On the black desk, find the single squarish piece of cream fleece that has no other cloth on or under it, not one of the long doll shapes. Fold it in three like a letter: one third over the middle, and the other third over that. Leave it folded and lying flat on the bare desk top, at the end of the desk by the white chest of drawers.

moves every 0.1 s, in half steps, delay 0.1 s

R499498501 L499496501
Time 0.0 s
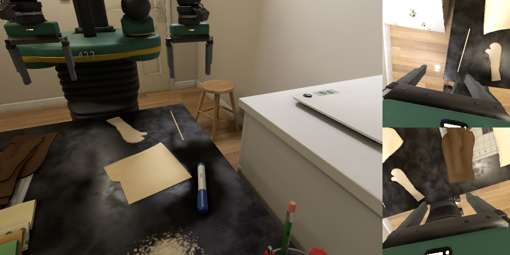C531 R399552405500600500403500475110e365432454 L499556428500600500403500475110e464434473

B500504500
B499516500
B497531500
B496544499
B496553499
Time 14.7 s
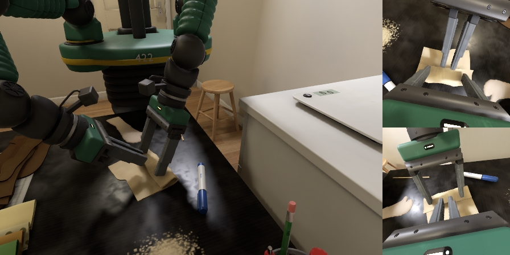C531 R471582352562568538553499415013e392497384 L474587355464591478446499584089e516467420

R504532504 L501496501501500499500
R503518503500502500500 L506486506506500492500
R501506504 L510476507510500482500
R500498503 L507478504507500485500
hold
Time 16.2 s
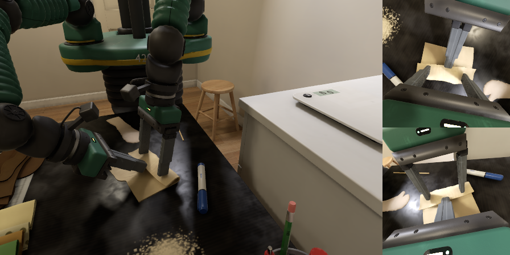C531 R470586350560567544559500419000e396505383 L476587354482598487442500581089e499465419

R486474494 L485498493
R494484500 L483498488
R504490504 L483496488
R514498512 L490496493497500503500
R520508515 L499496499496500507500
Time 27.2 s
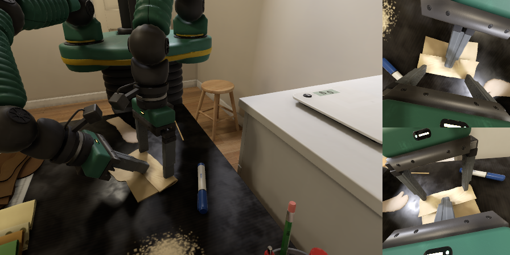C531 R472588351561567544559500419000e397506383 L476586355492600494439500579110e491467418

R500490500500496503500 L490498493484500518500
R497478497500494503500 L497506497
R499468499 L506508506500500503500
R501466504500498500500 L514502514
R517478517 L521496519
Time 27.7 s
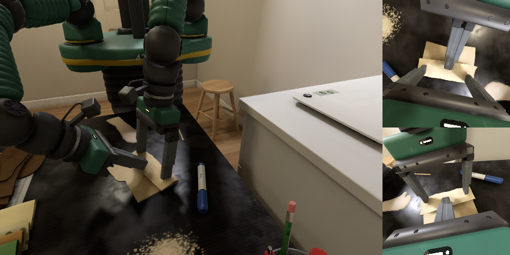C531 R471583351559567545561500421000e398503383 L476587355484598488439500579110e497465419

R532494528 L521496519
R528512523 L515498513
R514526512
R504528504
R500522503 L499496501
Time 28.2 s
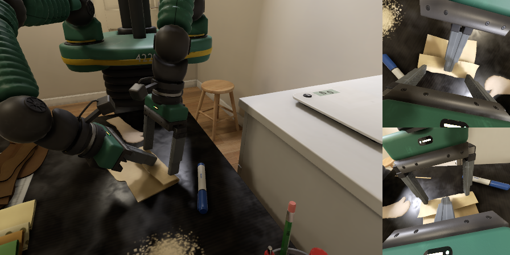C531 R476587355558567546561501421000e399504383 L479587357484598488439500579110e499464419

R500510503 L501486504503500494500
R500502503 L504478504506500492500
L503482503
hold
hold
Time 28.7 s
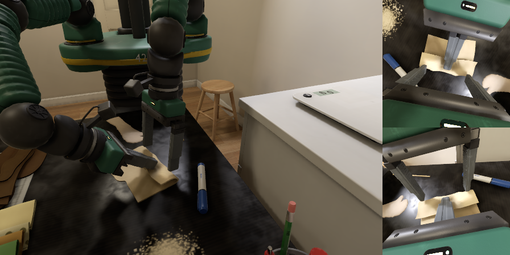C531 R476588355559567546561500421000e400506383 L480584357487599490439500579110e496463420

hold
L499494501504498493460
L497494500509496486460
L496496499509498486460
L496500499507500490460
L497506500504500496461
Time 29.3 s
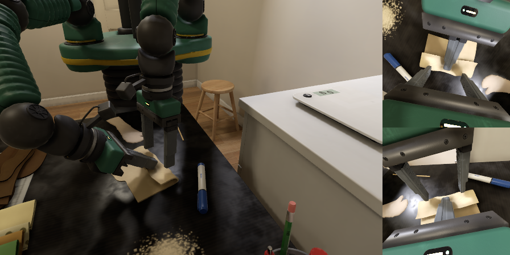C531 R476588355559567546561500421000e400506383 L479584357494600495438501578077e491465420

L501516501
L501522501
L501526501
L501522501
L501514501
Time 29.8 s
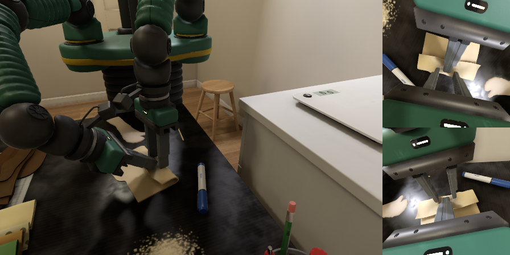C531 R476588355559567546561500421000e400506383 L479589357496600497438500578038e490469417

hold
hold
L501504501
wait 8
L501498501
hold
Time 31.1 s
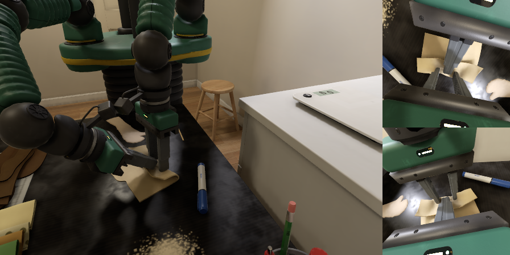C531 R476588355559567545561500421000e400506383 L479590357496600497438500578038e490470417

hold
hold
hold
L501498501
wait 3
L501502501500500500524
L501506504
hold
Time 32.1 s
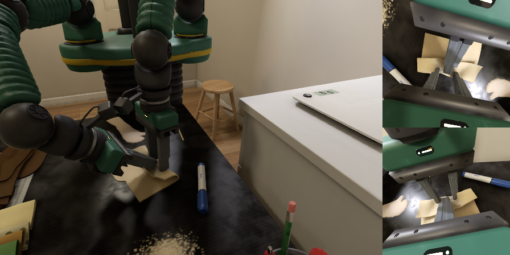C531 R476588355559567546561500421000e400506383 L479590357496600497438500578038e490470417

hold
hold
hold
hold
L500504503
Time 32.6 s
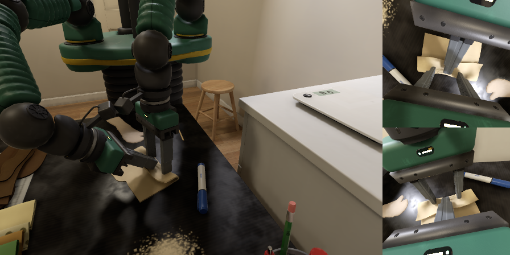C531 R476588355559567546561500421000e400506383 L479590357496600496438500578062e490469417

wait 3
L499506504501500501524
hold
L499506504
hold
hold
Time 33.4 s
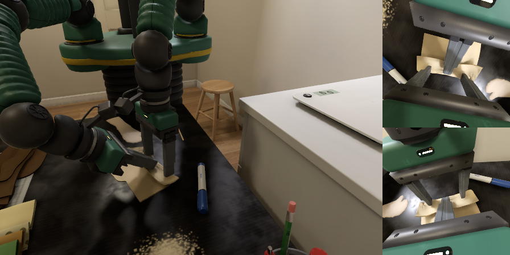C531 R476588355559567546561500421000e400506383 L478590357496600497438500578085e490470417

hold
hold
hold
L503506503
hold
hold
hold
L501498501500500500500
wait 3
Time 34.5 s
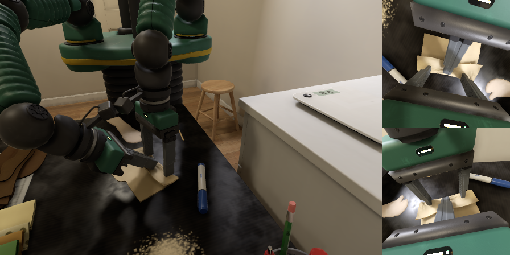C531 R476588355559567546561500421000e400506383 L478590357496600497438500578085e490469417

L501500501
L501498501
hold
hold
hold
R501502501 L501504501500500500525
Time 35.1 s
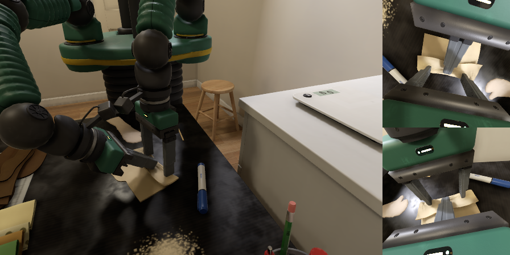C531 R476588355559567546561500421000e400506383 L478590357496600497438500578086e490469417

L503506503500502500500
R501502499 L503506503
hold
hold
L501506504501500499500
hold
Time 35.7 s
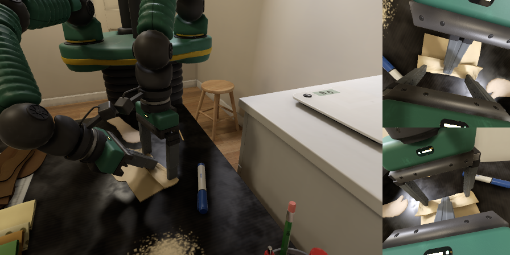C531 R476588355559567546561501421000e400506383 L479590357496600497438500579109e490470417

hold
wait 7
L501502504
L501486504
R501502501 L499470501500500503500
L492470494488500514500
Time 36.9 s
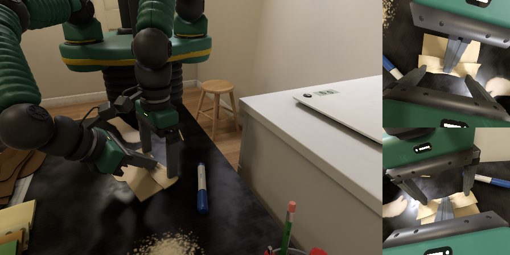C531 R476588355559567546561501421000e400506383 L479589357496600497438500579110e490469417

R501500501 L486482488481500524500
R500490500 L489498491485500520500
R499476499499498501500 L497508497
R497466500 L507506507
R501466504 L514500514
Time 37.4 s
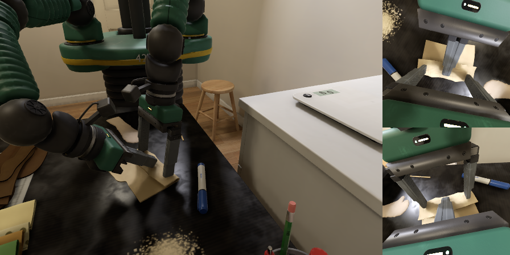C531 R476585354558567546562500421000e400504383 L477587355484598488439499579110e497465419

R511478512 L521496519
R519494517 L522498517
R518514516 L514498512
R511528509
R503528506
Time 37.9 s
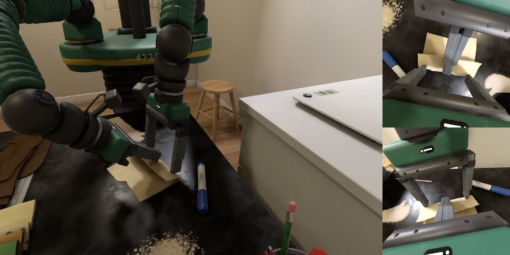C531 R479584356558567546562500421000e400501383 L481587358484598488439500579110e500463420

R501520504 L501496501
R500510503 L503488503501500496500
L504480504506500492500
L503482503
hold
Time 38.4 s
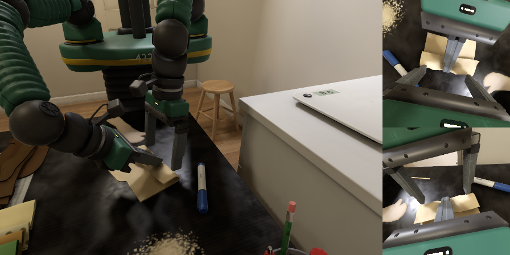C531 R479588357558567546562500421000e401505383 L481585359487599490439500579110e498462420

hold
hold
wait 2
R499494501 L497496500499498501500
R494486500500498500500 L494496497
R487474493 L492496494499498501500
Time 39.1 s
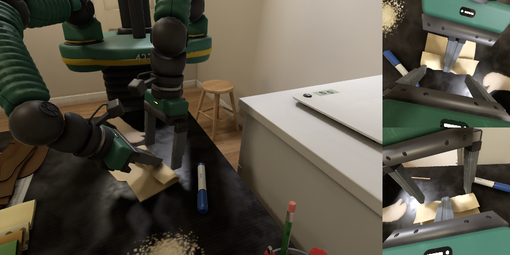C531 R479588357558567546562500421000e400504383 L481584358487599490438500578110e497462421

R478464485 L487494493
R469460477496500504500 L485492490496500504500
R464462474491500508500 L486488491494500506500
R471474478491500511500 L493486496496500504500
R482484487491500511500 L497486500
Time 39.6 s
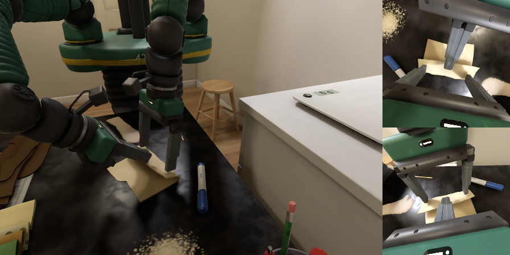C531 R472580351555571544562500422000e398498383 L477583356485598488437500578110e497462421

R493492496
hold
hold
hold
R494514497503500497500 L494504497500500500480
R489530494507498493500 L489512491499500501500
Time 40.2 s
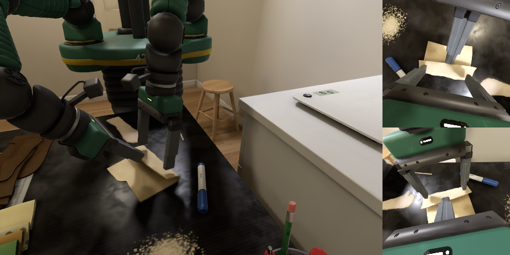C531 R470579350553574542562500422000e399497383 L477582355484598487437500578110e497462421

R490538496509498489500 L487518490
R496536499507500490500 L490522493
R500526503504502493500 L494518497
R501516504 L499512501
R501506501500500500500 L504504504
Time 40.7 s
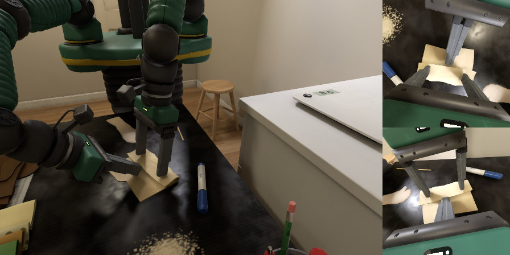C531 R468588348558567546563500422000e400509383 L474587353484598487438500578090e496466418

L507500507
L513498510
L515498513
L517496514
R501496504 L517498514
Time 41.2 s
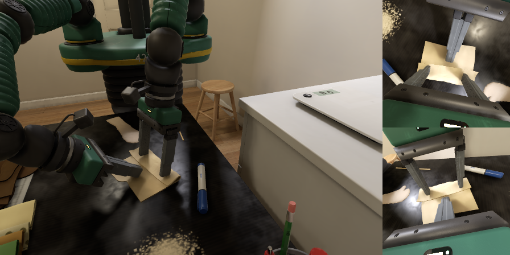C531 R468588348558567547563500422000e401510383 L477588355484598487438500578090e498465419

R508484509
R518470516
R532466528
R540472536
R539488535 L503496503
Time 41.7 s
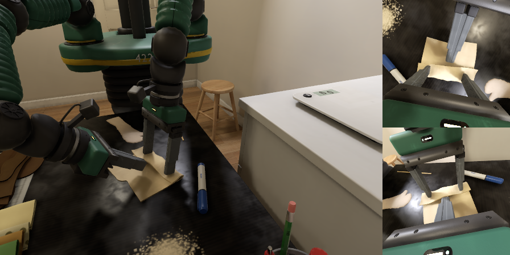C531 R472584351558567547563500422000e400505383 L478588356484598487437500578090e499464419

R531504526
R520516515
R510522510
R503520506
R500514503 L501494504
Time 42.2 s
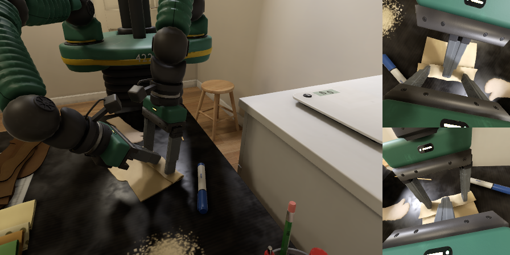C531 R478587357558567547563500422000e401504383 L479588356484598487438500578090e499464419

L511482512504500496500
R500502503 L519472517506500492500
L517476512504500493500
L507490507
hold
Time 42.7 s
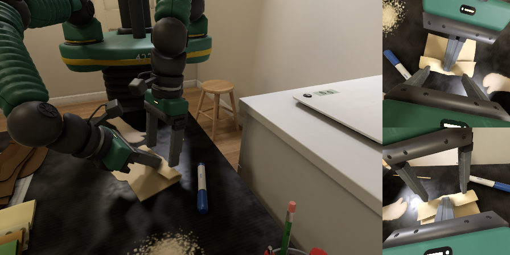C531 R478588357558567547563500422000e401505383 L481584359487599489438500578090e498461421

hold
hold
L500496500506498494460
L497494497510498487460
L496496496510498487460
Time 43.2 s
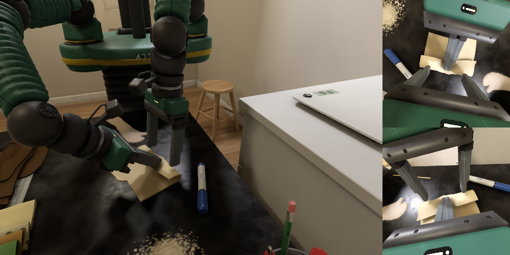C531 R478588357558567547563500422000e401505383 L481584359490599492437500578080e494463420

L497500497507500490465
L500508500
L500514503501500499500
L501522501
L501526501
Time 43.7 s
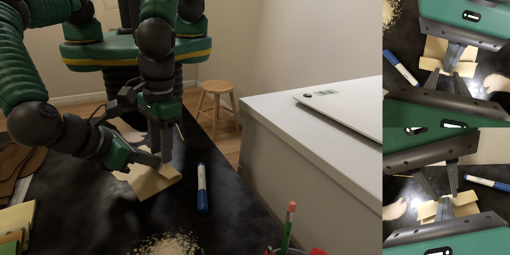C531 R478588357558567547563500422000e401505383 L481586358496600497437500577038e491466419

L501522501
L500514503
hold
L501504501
hold
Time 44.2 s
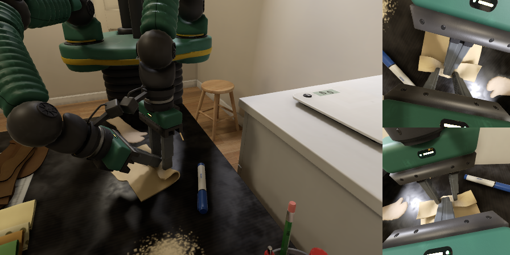C531 R478588357558567546563500422000e401505383 L480590358496600497437500577038e491469417

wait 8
L501498501
hold
hold
hold
hold
L501498501
hold
hold
hold
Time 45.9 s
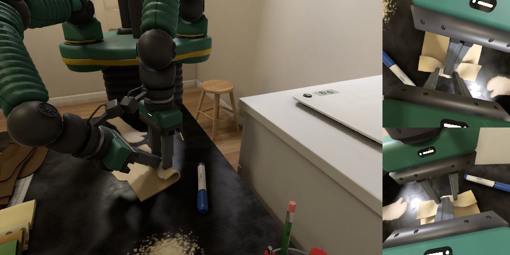C531 R478588357558567547563500422000e401505383 L481590358496600497437500577038e491468417

L501498501
hold
hold
hold
L501502501500500500524
L500504503
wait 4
L500502500
hold
hold
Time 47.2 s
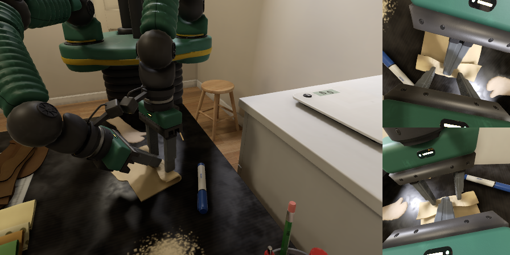C531 R478588357558567546563500422000e401505383 L480590358496600497437500577062e491469417

hold
hold
L500504500499500501524
hold
L500504500
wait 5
L503504503
hold
hold
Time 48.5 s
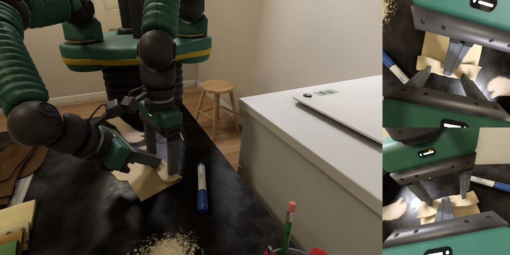C531 R478588357558567546563500422000e401505383 L480590358495600496437500577085e492468417

L501498501500500500500
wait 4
L501498501
hold
hold
hold
L500502503501500499525
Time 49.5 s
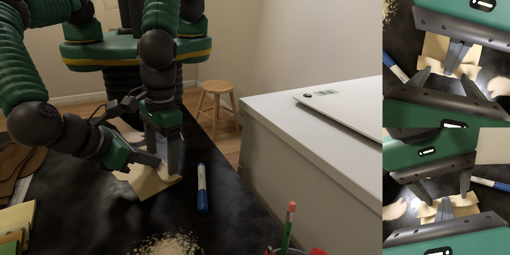C531 R478588357558567547563500422000e401505383 L481590358495600496437500577085e492468417

R500502500 L499506504
L499506504501500499500
hold
hold
L501504504
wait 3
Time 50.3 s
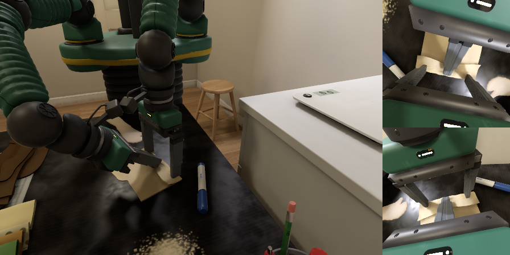C531 R478588357558567547563500422000e401505383 L480590358496600497437500577109e491469417

hold
L504504504
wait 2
L501504504
hold
L500502503
L500488503
L499472501499500501500
R500494500 L497462497491500511500
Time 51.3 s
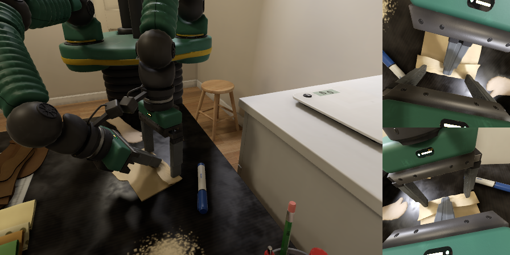C531 R478588357558567547563500422000e401505383 L480589358496600497437500577110e491467418

R497486497499498501500 L496462496485500520500
R494472494 L497466497486500517500
R489460491499498501500 L499468499491500511500
R479454487493500510500 L499478501494500506500
R476456484487500515500
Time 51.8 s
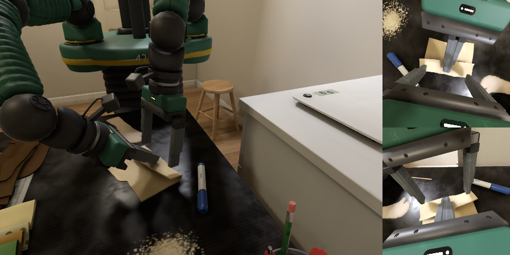C531 R477584355557567547564500423000e401502383 L479581357485598488437500577110e498460422

R485472490490500513500 L500498503500500500500
R494488497
R500498503499500501500
R500498503
hold
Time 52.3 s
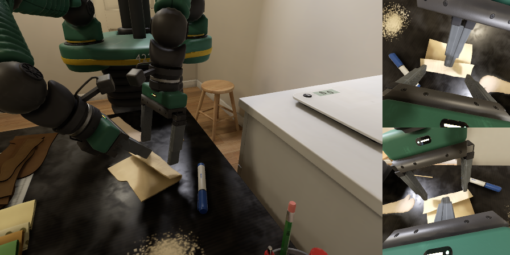C531 R474578352551575542563500423000e400494384 L479580357485598487436500577110e499459423

hold
R487494490497500503540 L513498490504500496460
R472490480496500507540 L527500477510500490460
R457486469493500510540 L535504467512500486460
R448486466491500511540 L538506464512500486460
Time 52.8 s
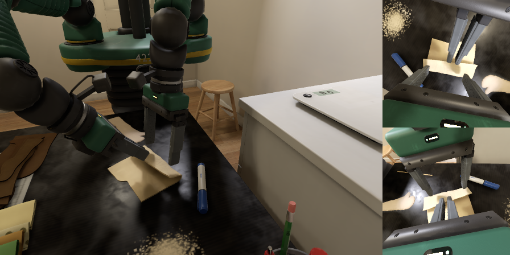C531 R471577350550576541563500423016e400493384 L482580355488599490437500577087e498462421

R441484465491500511540 L530510471507500490460
R438484468490500513535 L524512479504500493460
R438484470490500513500 L514518492500500497468
R437484475490500513500 L506522500499500499500
R434484475490500513500 L501526501
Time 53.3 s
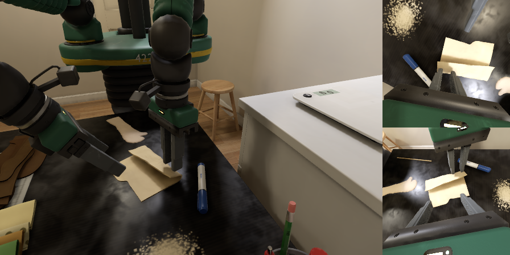C531 R454574340541585534563500423080e396487385 L489585348495600497437499577012e496472415

R435484476490500513500 L501526501
R435486479490500513500 L501522501
R437486480491500511500 L500514503
R444486485493500510500 L500504503
R456490489494500508500
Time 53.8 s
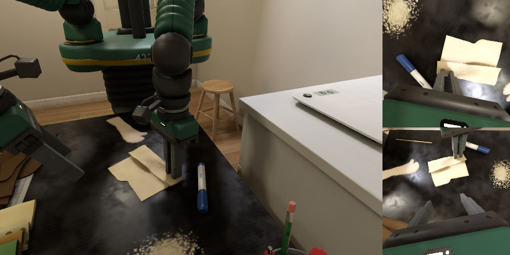C531 R438571334533591526563500422080e393483387 L489590348496600497437500577012e496475413

R476494495
R493496498497500503500
R501498501499500501500
hold
hold
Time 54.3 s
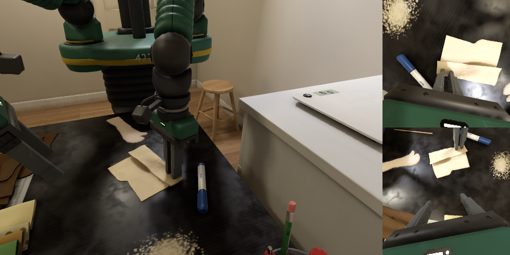C531 R432570333529593523563500422080e391481388 L489590348496600496437500577012e496475413

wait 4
L501498501
hold
hold
R503496503
hold
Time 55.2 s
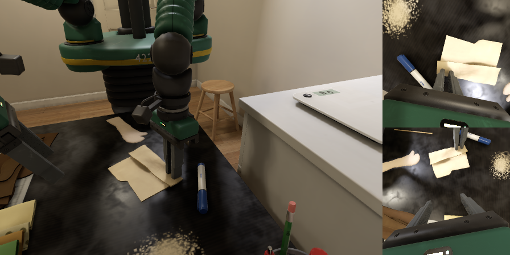C531 R432570332529593524563500422080e391481388 L489590348496600497437500577012e496475413

L501498501
R501498501
hold
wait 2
Le517506498
Le534508495
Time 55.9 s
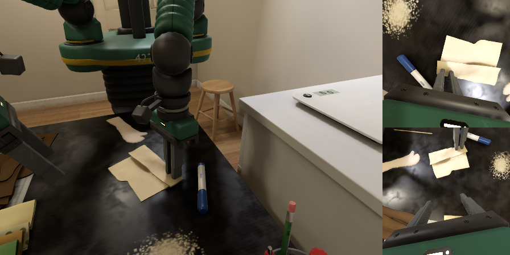C531 R433570332529593524563500422080e391481388 L489590347496600497437500577012e497475413

Le543510495
Le544512497
Le544516497
L500498503500500500522e541518497
L501502504
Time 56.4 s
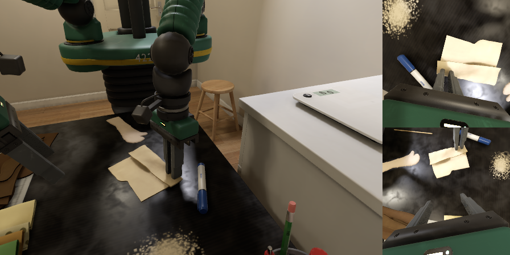C531 R433570332529593524563500422080e391481388 L489590348496600497437500577013e509478413

L501506504
L500504503
hold
hold
hold
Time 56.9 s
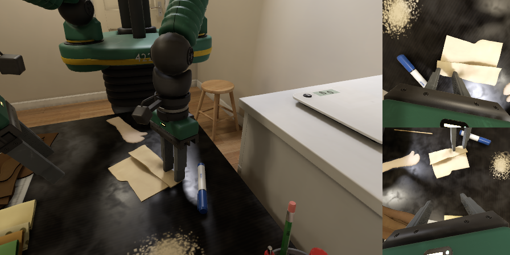C531 R432570332529593524563500422080e391481388 L489590348496600496437500577034e509478413

hold
L501502504
L501496504
L500486503
L500476503
L500466503500496500500
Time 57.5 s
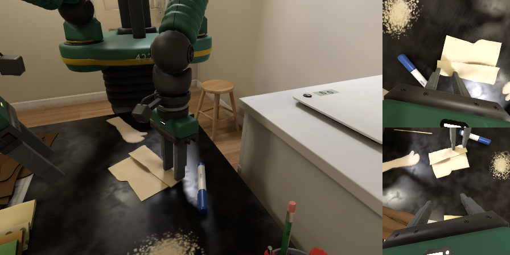C531 R433570332529593524563500422080e391481388 L489589348496600497437500577034e510477413

L496462501500480500500
L487462501501464501500
L473462501503446500500
L458466499503434500500
L446472499503430500500
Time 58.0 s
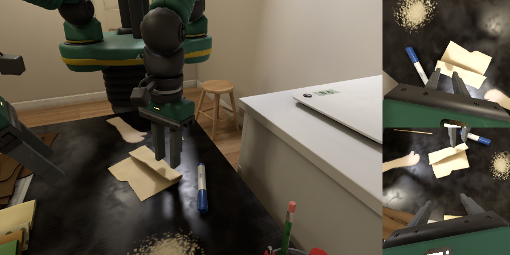C531 R433570332529593524563500422080e391481388 L483579347497600497413499549034e503471415

L443480499503428500500
L441488499503428500500
L441494499503428500500
L441500499503428500500
L442506497503428500500
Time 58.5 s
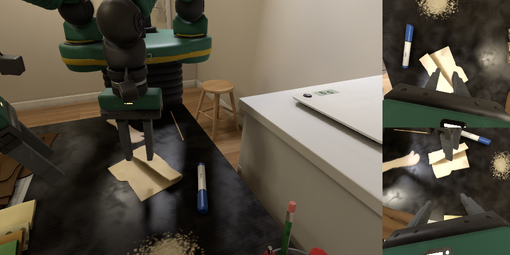C531 R433570332529593524563500422080e391481388 L469577346499600498400499493034e492472415

L445516500503430500500
L453526500501432499500e466544491
L467530501501442499500e482542490
L482528501500456500500e490534490
L494514503499476501500
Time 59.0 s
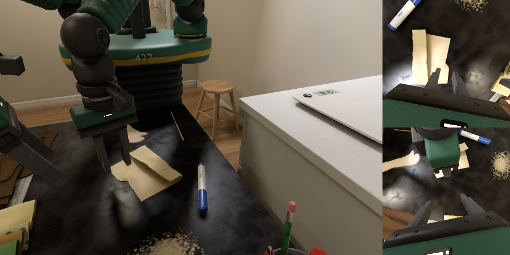C531 R432570332529593524563500422080e391481388 L457584346500600501423501436034e482483413

L500504503499490501500
hold
hold
L503498503500502500500
L504504501
L503512500500502500500
